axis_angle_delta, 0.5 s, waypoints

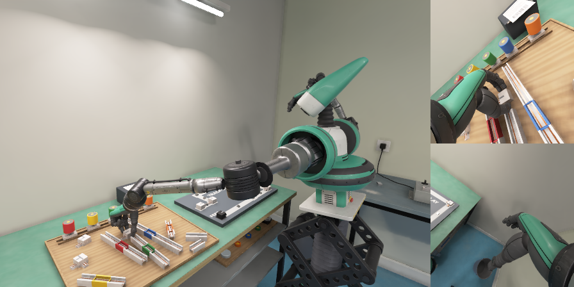R 328 -400 1266, 0 0 -100, 100 0 0, 96, tips 15 -12 123, 21 106 124, 4 106 125, -13 107 122, -28 104 102. L 499 643 849, -1 1 -100, -100 -5 1, 36, tips 15 -21 124, 24 -72 125, 7 -72 125, -10 -41 66, -22 -39 59. Base. Camera -229 1015 1351, 64 -74 -21, -75 -66 3

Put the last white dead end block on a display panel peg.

right position: 0.0 0.0 0.0
left position: 0.0 -0.1 -0.2; rotation: 0.38 -0.92 0.01 0.1; gripper: 2.5; thumb: 0.0 -0.5 0.0; index: 0.0 0.5 0.0; middle: 0.0 0.5 0.0; ring: 0.0 0.0 0.0; little: 0.0 0.0 0.0
base: 0.0 0.0 0.0
